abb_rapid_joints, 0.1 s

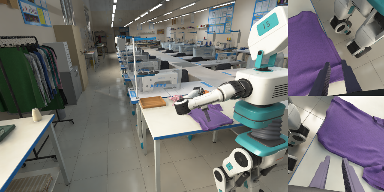R joints 90 78 -120 141 -107 34 -37, 307 -141 92, 18 58 -79, 96 6 27, 31. L joints 37 71 -51 134 -92 78 -59, 274 192 87, -13 -36 -92, -91 42 -4, 29. Torso joints 356. Base. Camera -598 1007 743, 88 -29 -37, -33 -94 -5
T_ROB_R: MoveAbsJ [90.0,78.4,-120.1,140.5,-106.9,34.2,-36.9], vmax, fine, tool0;
T_ROB_R: g_MoveTo 31.2;
T_ROB_L: MoveAbsJ [36.8,70.5,-51.2,134.3,-92.1,78.1,-59.4], vmax, fine, tool0;
T_ROB_L: g_MoveTo 28.7;
Set_torso [355.9];
Set_base [0.0,0.0,0.0];

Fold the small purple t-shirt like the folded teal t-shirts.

T_ROB_R: MoveAbsJ [94.3,76.9,-117.1,140.2,-104.1,40.9,-41.0], vmax, fine, tool0;
T_ROB_L: MoveAbsJ [41.2,64.1,-51.8,134.0,-92.1,84.9,-59.9], vmax, fine, tool0;
T_ROB_L: g_MoveTo 31.7;
